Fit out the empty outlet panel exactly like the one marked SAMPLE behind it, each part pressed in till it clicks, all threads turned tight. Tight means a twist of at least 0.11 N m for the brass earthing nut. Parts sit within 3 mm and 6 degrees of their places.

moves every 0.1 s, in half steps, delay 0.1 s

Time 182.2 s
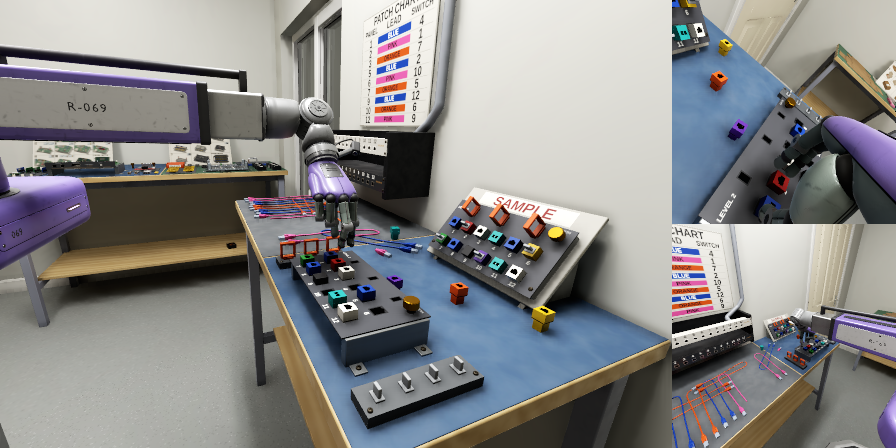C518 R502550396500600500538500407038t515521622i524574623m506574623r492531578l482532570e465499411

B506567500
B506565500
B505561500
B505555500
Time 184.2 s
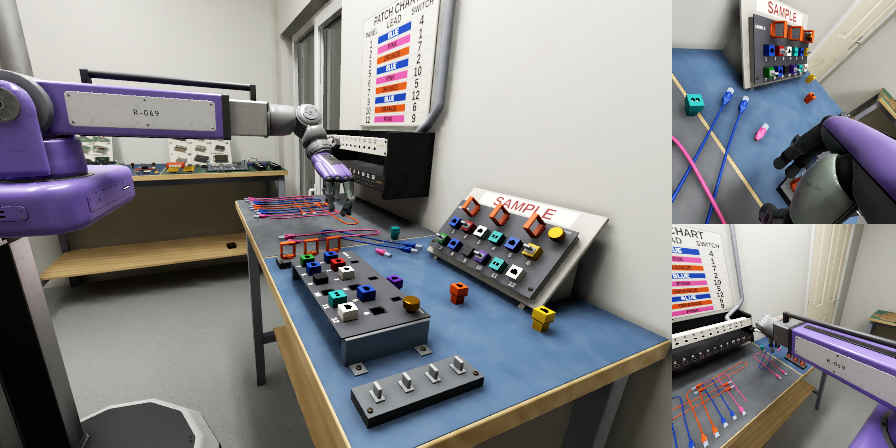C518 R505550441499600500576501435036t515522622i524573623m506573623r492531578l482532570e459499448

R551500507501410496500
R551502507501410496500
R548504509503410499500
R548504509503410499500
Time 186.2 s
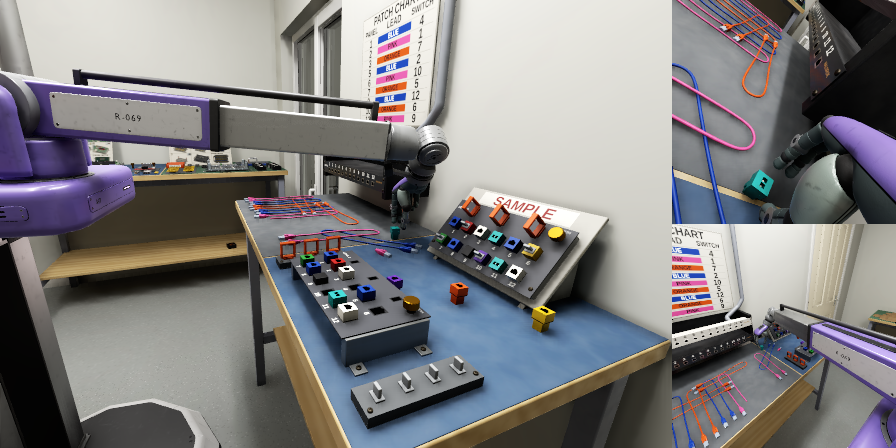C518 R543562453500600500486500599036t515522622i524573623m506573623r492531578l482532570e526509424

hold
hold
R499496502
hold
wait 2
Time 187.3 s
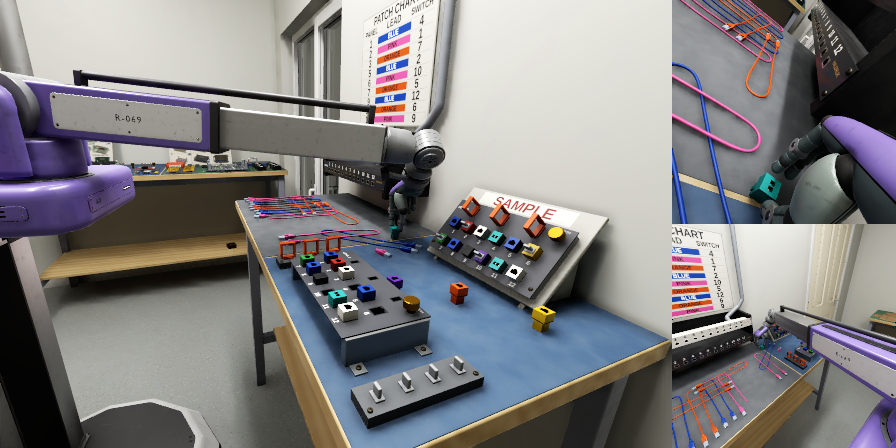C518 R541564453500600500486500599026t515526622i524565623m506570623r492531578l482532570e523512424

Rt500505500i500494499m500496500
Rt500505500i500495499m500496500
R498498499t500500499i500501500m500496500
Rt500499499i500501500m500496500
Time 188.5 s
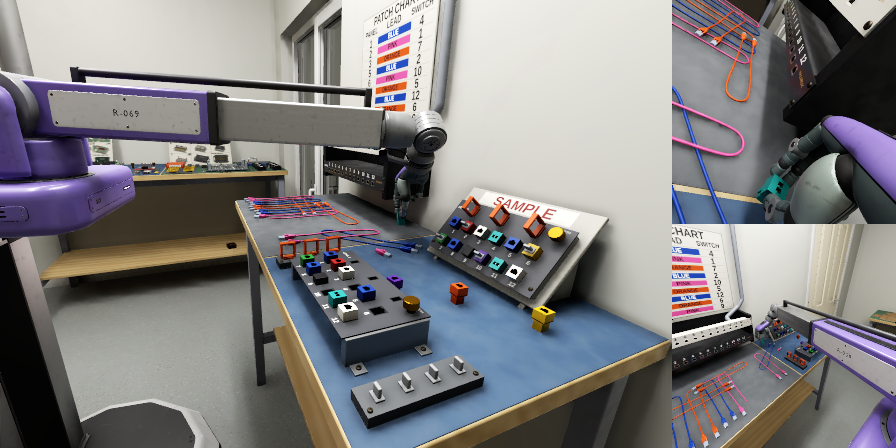C518 R542551447498600501512499599015t516532621i524562623m506561623r492531576l482532568e516499415

R464462412508580501500t501515495i498491498m499489495r500499496l502500496
R463482410506580500500r500499496l501499496
R461492409506582500500r500499496l501499496
R460498411506582500500i499492498m500490496r500499496l500499496
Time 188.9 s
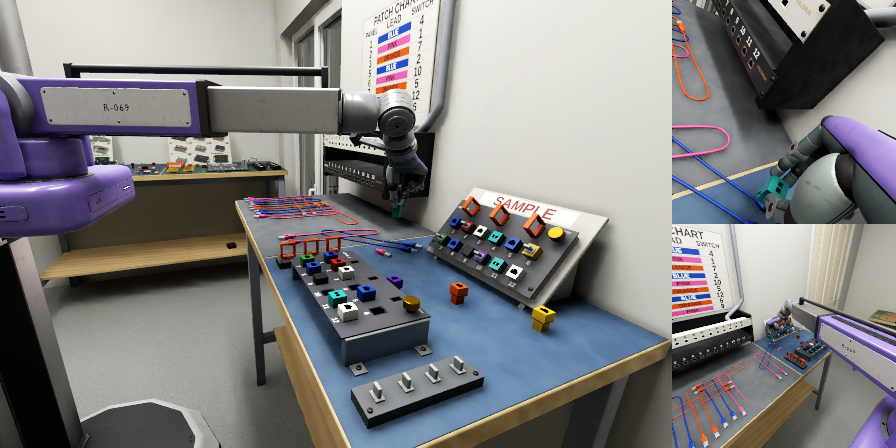C518 R535545431499600507561495579014t515531621i523561622m506560622r492529572l484531562e494496403

R460500413506582500500
R460500413505582498500t501517494r500499496l500500498
R461500415503582497500i499494498m499491496r500499496l500501498
R461500415504582495500
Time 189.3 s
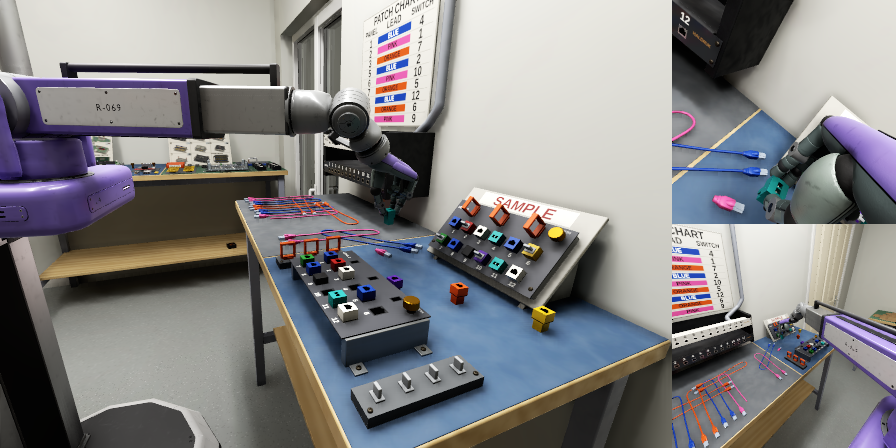C518 R528544414504599511593492535014t515531622i523560622m507560623r492528568l483530559e474497397

R463500416504582495500
R461500415502582494500i499493498r500501498
R461500415501582496500
R461500413500582496500
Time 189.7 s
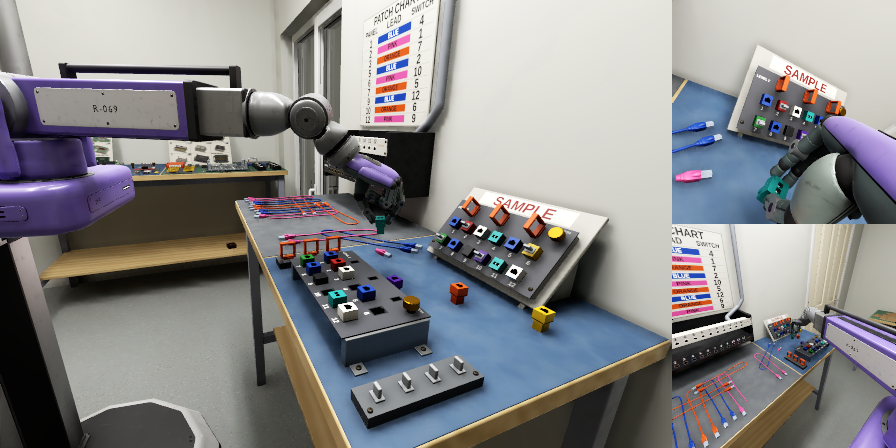C518 R521545398514599510597489481014t515531622i523561622m506560623r492528565l483531557e460498397

R461500413500582494500t500516494r500501498
R460502411499582493500
R460508411498580495500
R463522414497572497500
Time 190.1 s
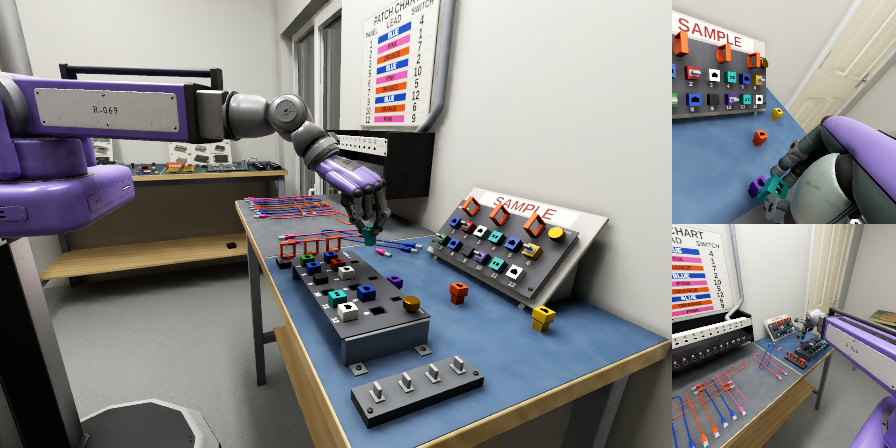C518 R514545380522598503572486433014t515531622i523561622m506560623r492529564l483531557e455500398

R468536425497566497500
R476540443494550498500
R484536464496536500500
R492522482497518501500
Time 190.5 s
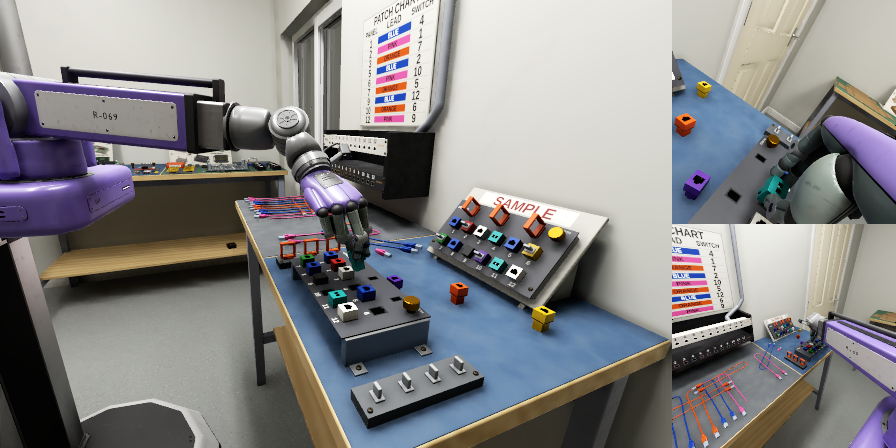C518 R508551367524597493541483410014t515531622i523561622m506560623r492529564l483531557e457506397

hold
hold
hold
hold
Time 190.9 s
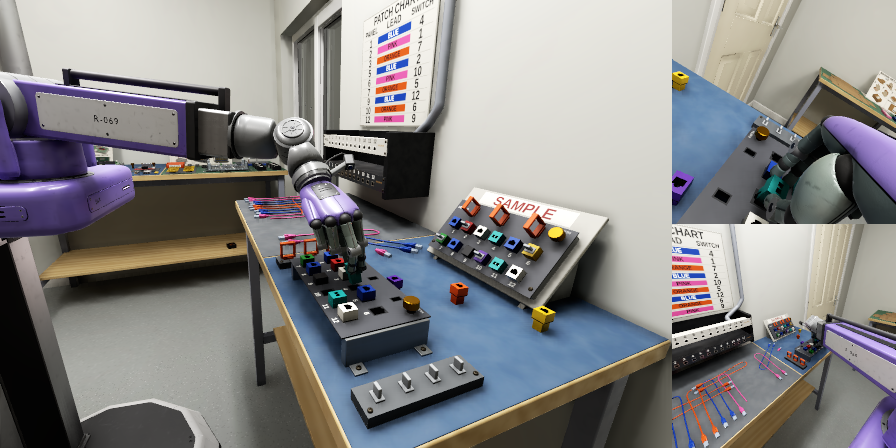C518 R507553366523597491536483408014t515531622i523561622m506560623r492529564l483531557e458507397

hold
R499502497499498497500
R500504496498496495500
R499508497498496495500
R499508497
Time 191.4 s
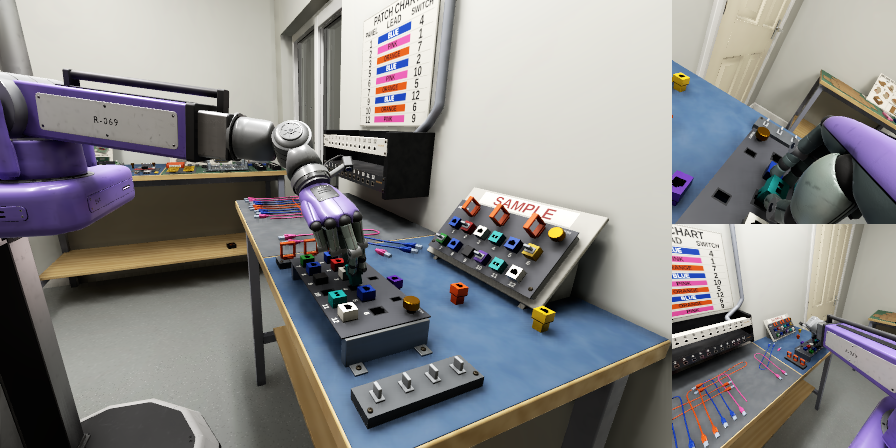C518 R508554365525596490537481409014t515531622i523561622m506560623r492529564l483531557e457508397

R494506498
R493502497
R491500501
R494500504501500503500
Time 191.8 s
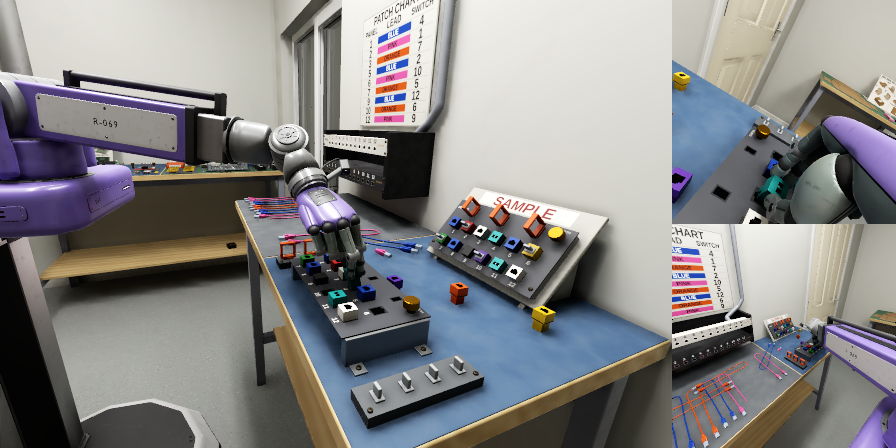C518 R507555365526596490537481409014t515531622i523561622m506560623r492529564l483531557e455509397

R501502503506500513500
R510506497510500523500
R516508491513500531500
R518510492514500534500
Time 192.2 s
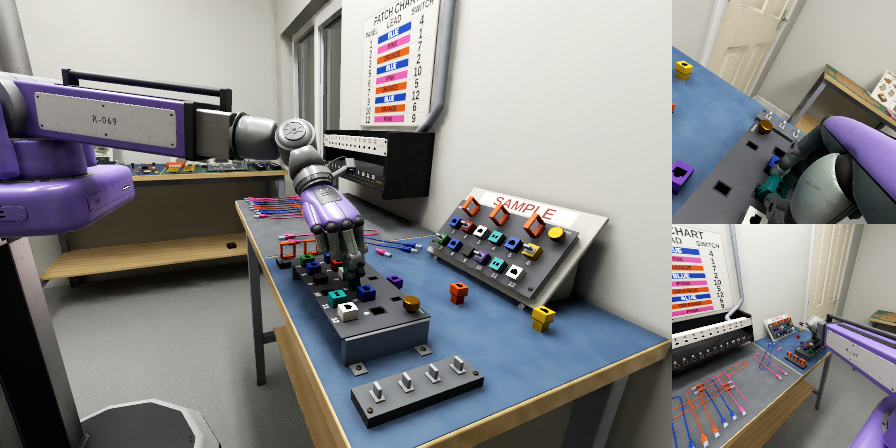C518 R508555365514599495539490408014t515532621i523561622m506561623r492529564l483531557e462506394

R512508496510500523500
hold
hold
hold
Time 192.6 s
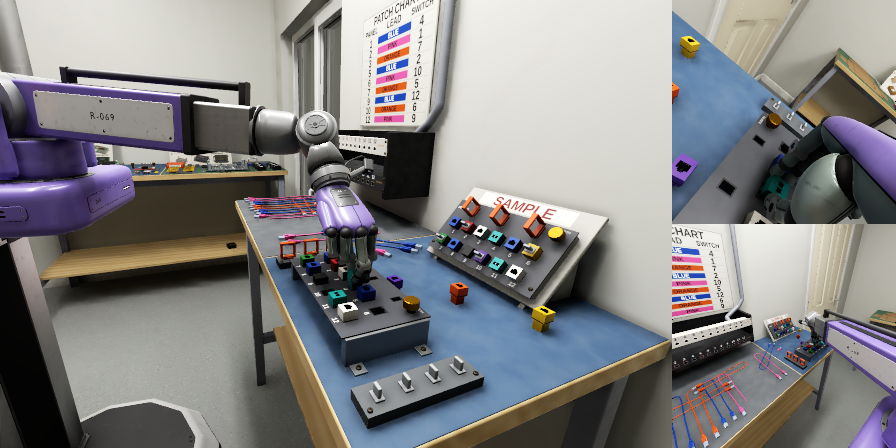C518 R509556365503600500540498408014t515532621i523561622m506561623r492529564l483531557e468505392

Rt499515495r499500498
R501504498t500508498i500496499m500495498r500500499
R498510499t501500500i500501500m500501500r501500500
R498512499t501500500r501500500
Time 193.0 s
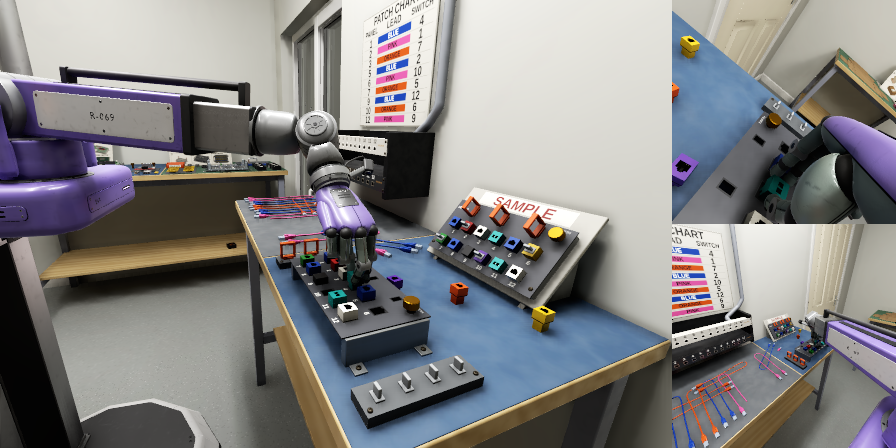C518 R509557364503600500540498408015t515531622i524561622m506561623r493529564l483531557e468506392

Rt500500499m500501500
Rt500500499i500501500m500501500r499500500
Rt500499500
R500492500501500503500t500497500i500503500m500503500
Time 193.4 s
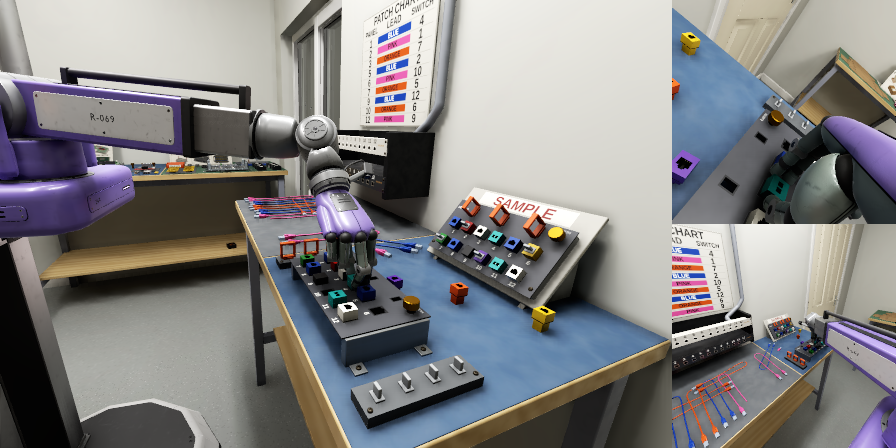C518 R509558365503600500540498408018t515530621i523563622m506563623r493529565l483531557e468506392

R500478500500504506500i500502500
R500472500500504506500t500499500m500504500r500500503l500500502
Ri500501500l499501505
Ri500502501m500502500r499501509l500500505
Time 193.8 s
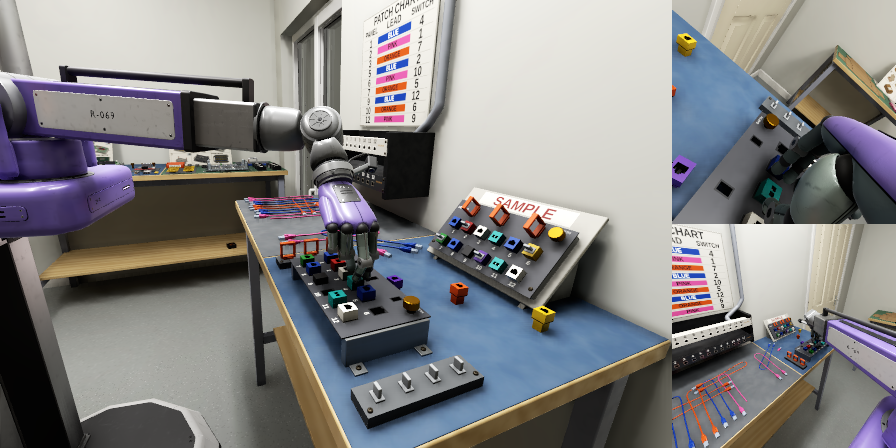C518 R509555365500600499538499407023t515528621i523565622m506567623r492529567l483531559e470503393

Rl500501509
Rr499501506l500500505
Rt500501501i500496500m500498500r500502505l500501508
R497500501t500504501i500493499m500494500
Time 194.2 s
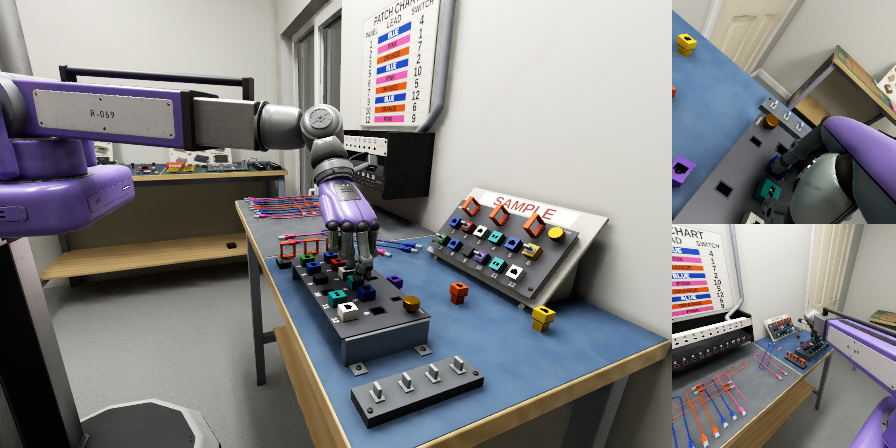C518 R509555365500600499538499408024t515528622i523567623m506567623r491530576l482531567e470503393

Ri500492499l500501504
R499502502t500505500i500494499m500494500
Rt500505500i500495499m500494500
Rt500505500i500496499m500494500
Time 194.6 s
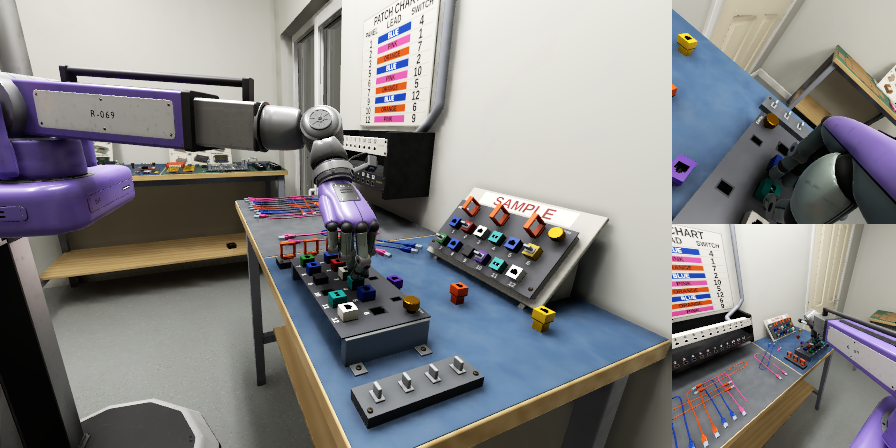C518 R509555365500600499538499408011t515533622i524558622m506560623r492532578l482532570e470503393

R498500499t500505500i500496499m500494500
R498502499t500505500i500496499m500494500
Rt500505500i500497499
R498508499t500505500
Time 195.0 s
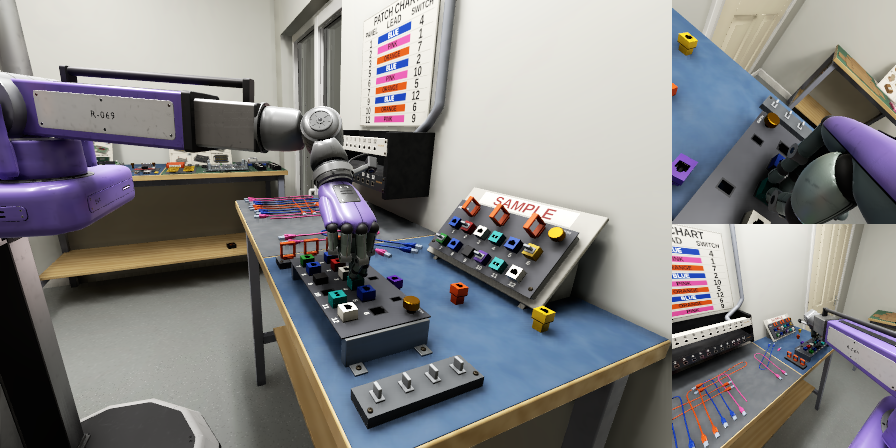C518 R509555365500600499538499408000t515539622i524553621m506552623r492532578l482532570e470504393

R500516500t500502499i500501500m500499499
R500520500t501508496i499497499m500495498r500499498l500500499
R501524498r500499497l501500498
R501524498r500499496l501500498
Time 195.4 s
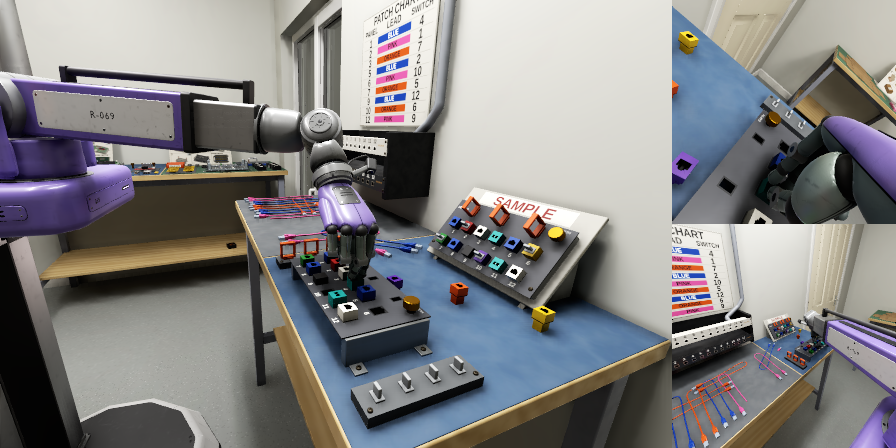C518 R509556365500600499538499408000t515540621i523551620m507550622r492531577l482532569e470505393

R501522498502502501500l501500498
hold
hold
R500504500m499498500
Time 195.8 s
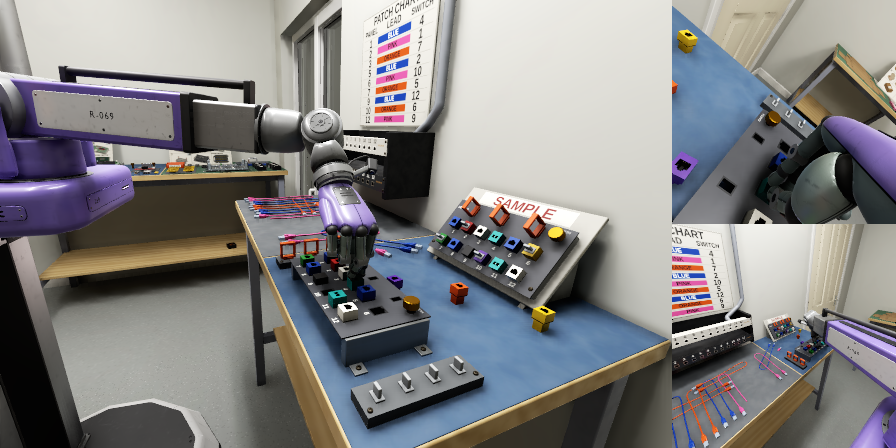C518 R509556365500600500538500407000t515539621i523550620m507549622r492531575l482532567e471505393

R500484500t500502499i501505502m500505501l500500501
R501468498t500490500i502515503m501514501r499500502l500500502
R498460499t500481501i501520503m501519501r499501503l500501504
R498472499t500482501i500515501m500519500l500501502
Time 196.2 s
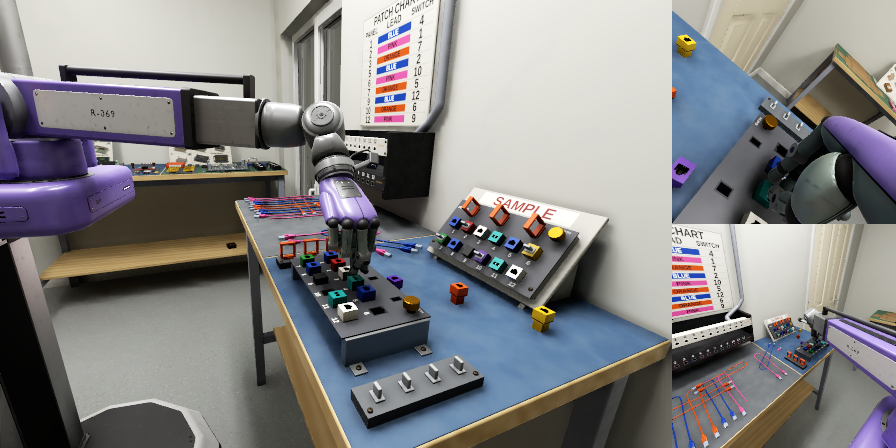C518 R509552365500600500537500407015t515532621i524563623m507562623r491531577l482532569e470500393

R498486499i499512500m499513500l500501502
Ri500505499
Ri500503500
Rt500499500
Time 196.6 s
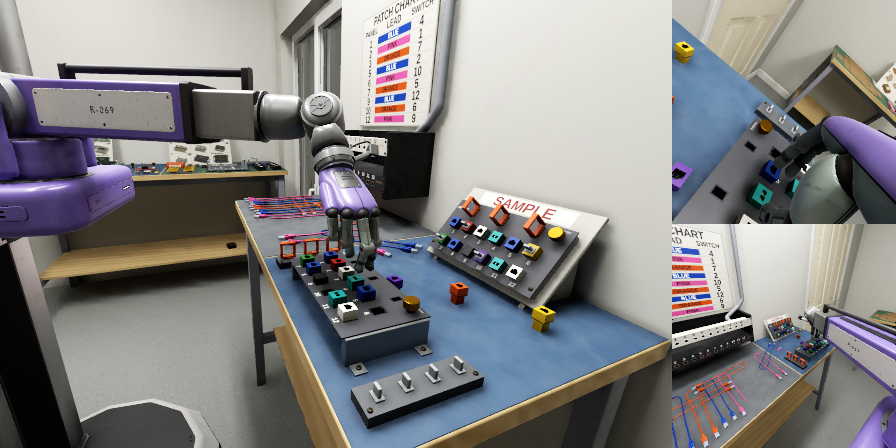C518 R509550365500600500537500407038t515522622i524574623m506574623r491532578l481533570e470499393

B500499500
B499494500
B499487500
B499479500
B498471500
